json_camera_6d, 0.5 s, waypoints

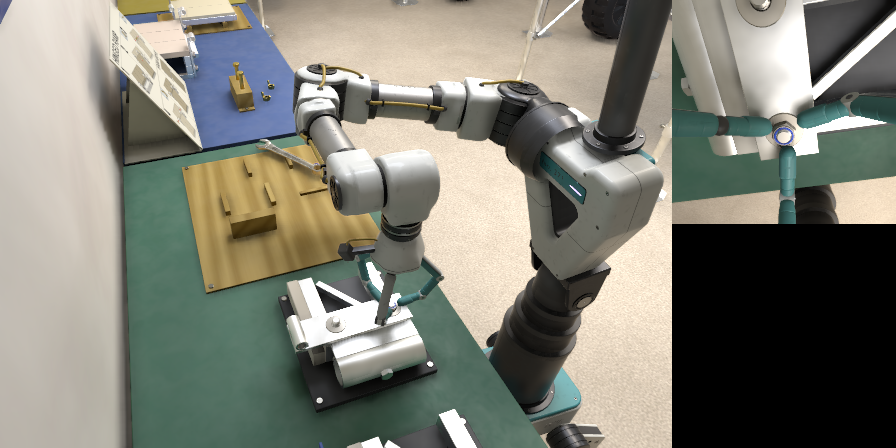R 94 159 834, 0 75 66, 33 -62 71, 26, tips 0 -18 165, 20 8 168, -14 12 167. Base. Camera 730, 0 -75 -66
{"arm": {"position": [0.094, 0.159, 0.834], "rotation": [-0.944, -0.222, 0.246, 0.331, -0.625, 0.707], "gripper": 0.026, "thumb": [0.000, -0.018, 0.165], "index": [0.020, 0.008, 0.168], "middle": [-0.014, 0.012, 0.167]}, "base": [0.000, 0.000, 0.000]}

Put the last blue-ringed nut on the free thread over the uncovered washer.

{"arm": {"position": [0.095, 0.152, 0.829], "rotation": [-0.944, -0.221, 0.244, 0.329, -0.624, 0.709], "gripper": 0.029, "thumb": [0.000, -0.021, 0.167], "index": [0.018, 0.010, 0.167], "middle": [-0.018, 0.011, 0.167]}, "base": [0.000, 0.000, 0.000]}
